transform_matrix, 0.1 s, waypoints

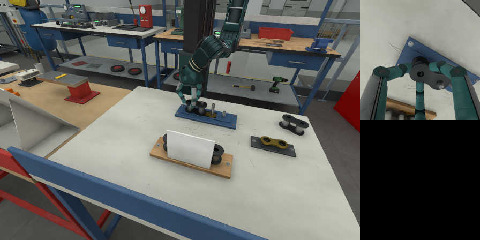R 37 -361 64, 3 1 -100, 98 20 3, 41, tips 0 -28 152, 26 15 151, -25 15 152. Base. Camera 313 -929 441, -40 69 -61, 86 51 2
matrix: -0.203 0.979 0.026 0.037 0.979 0.203 0.007 -0.361 0.001 0.027 -1.000 0.064; gripper: 0.041; thumb: 0.000 -0.028 0.152; index: 0.026 0.015 0.151; middle: -0.025 0.015 0.152
base: 0.000 0.000 0.000

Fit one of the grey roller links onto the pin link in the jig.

matrix: -0.203 0.979 0.031 0.037 0.979 0.203 0.008 -0.361 0.001 0.032 -0.999 0.065; gripper: 0.027; thumb: 0.001 -0.014 0.147; index: -0.008 0.003 0.133; middle: 0.009 0.001 0.133
